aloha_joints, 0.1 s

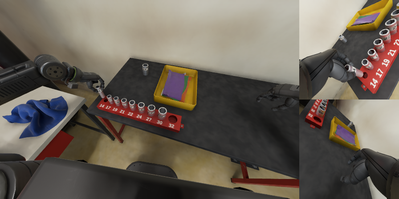R joints 90 98 -79 111 108 -65 -37, 418 -419 178, 10 -10 -99, 70 71 0, 25, tips 12 13 105, 13 66 105, 5 37 62, -8 34 56, -18 33 50. L joints 99 88 -98 121 88 -54 5, 447 321 127, -1 0 -100, -87 50 0, 15, tips 13 -26 104, 19 -53 105, 5 -53 105, -9 -35 47, -19 -35 43. Torso joints 589. Base. Head 8 52. Camera 126 10 502, 61 9 -79, 14 -99 0
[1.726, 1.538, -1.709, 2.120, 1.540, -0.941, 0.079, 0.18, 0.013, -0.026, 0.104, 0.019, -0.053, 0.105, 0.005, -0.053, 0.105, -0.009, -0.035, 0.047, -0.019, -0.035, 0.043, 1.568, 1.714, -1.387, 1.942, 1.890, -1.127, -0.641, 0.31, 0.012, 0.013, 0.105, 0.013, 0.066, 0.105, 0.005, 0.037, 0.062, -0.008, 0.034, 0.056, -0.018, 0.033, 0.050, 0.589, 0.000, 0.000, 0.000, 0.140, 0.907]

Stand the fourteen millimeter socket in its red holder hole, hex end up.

[1.673, 1.536, -1.742, 2.120, 1.487, -0.866, 0.086, 0.00, 0.013, -0.041, 0.099, 0.019, -0.048, 0.103, 0.005, -0.043, 0.101, -0.009, -0.036, 0.047, -0.018, -0.035, 0.043, 1.568, 1.714, -1.387, 1.942, 1.890, -1.127, -0.641, 0.31, 0.012, 0.014, 0.105, 0.013, 0.065, 0.105, 0.005, 0.037, 0.062, -0.008, 0.034, 0.055, -0.018, 0.033, 0.050, 0.589, 0.000, 0.000, 0.000, 0.141, 0.907]
